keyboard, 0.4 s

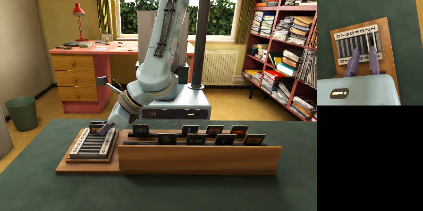R -144 296 502, -71 70 0, 0 -1 100, 25. Base. Camera 355, 1 42 91, 100 -2 0

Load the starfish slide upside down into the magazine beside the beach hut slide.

> d2 r12 s1
